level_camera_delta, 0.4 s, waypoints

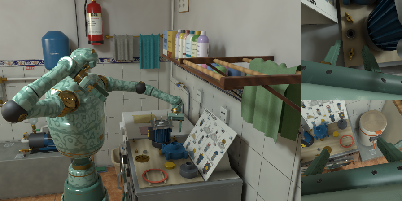R -212 320 1148, 74 67 -1, 7 -10 -99, 110. L 171 714 1675, -6 84 -54, -99 -1 10, 48. Base. Camera 797, 0 28 96, 100 0 0

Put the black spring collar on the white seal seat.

R500500500 L500553454490499499500 B500500500
